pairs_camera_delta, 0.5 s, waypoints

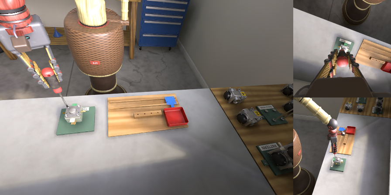R -315 -66 447, -11 61 78, 84 -36 40, 31. Camera 601, 13 -62 -77

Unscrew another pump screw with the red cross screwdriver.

position x=+0 y=+2 z=+5 rotation rx=-0.1 ry=+1.4 rz=+1.8 grip=-9
